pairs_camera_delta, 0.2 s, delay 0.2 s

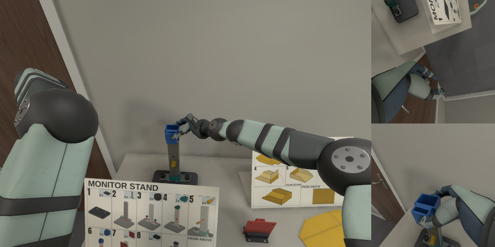R -43 31 639, -82 44 38, 7 -57 82, 52, tips 13 6 105, 20 70 105, 6 70 105, -8 36 47. L -445 76 509, -80 59 0, -37 -50 -79, 17, tips 12 -19 105, 13 -60 105, 6 -37 62, -8 -34 55. Base. Head 9 35. Camera 709, 0 -82 -58

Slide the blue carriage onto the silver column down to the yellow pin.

R: position x=+1 y=+10 z=+7 grip=-15 thumb thumb_x=+3 thumb_y=+29 thumb_z=-5 index index_x=-1 index_y=-15 index_z=-1 middle middle_x=-2 middle_y=-16 middle_z=-3 ring ring_x=+0 ring_y=+0 ring_z=+0 | L: position x=+0 y=+0 z=+0 thumb thumb_x=+0 thumb_y=+0 thumb_z=+0 index index_x=+0 index_y=+0 index_z=+0 middle middle_x=+0 middle_y=+0 middle_z=+0 ring ring_x=+0 ring_y=+0 ring_z=+0 | base forward=+0 left=+0 turn_left=+0.0
